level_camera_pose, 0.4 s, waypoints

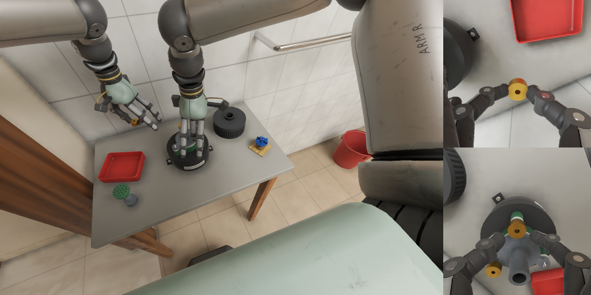R -74 412 380, 1 100 0, -11 0 -99, 28, tips 0 -24 145, 23 102 129, 0 22 147, -23 102 129. L -292 401 422, 1 100 -2, -98 1 18, 17, tips 0 19 144, 23 -87 141, 0 -16 146, -23 -78 145. Base. Camera 558, 0 80 61, 100 0 0
R481603345501600500489500401028t500500500i500500500m500500500r500500500 L427600355501600498402501518017t500500500i500500500m500500500r500500500 B500500500

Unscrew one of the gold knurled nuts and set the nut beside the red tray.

R482603345501600500489500401028 L416620361501600499402501520003t500482493m500524488
